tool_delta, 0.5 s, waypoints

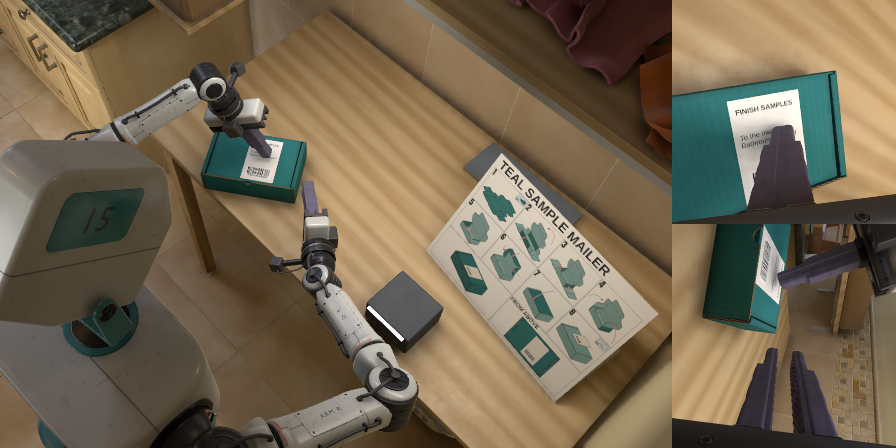R -33 1310 822, -13 23 96, 5 -97 24, 14. L -134 1344 949, 38 92 0, 91 -38 -17, 0. Base. Camera 1430, 2 87 49, 100 -2 0

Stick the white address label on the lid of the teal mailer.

R449511479 L488502495500499501500 B501500500
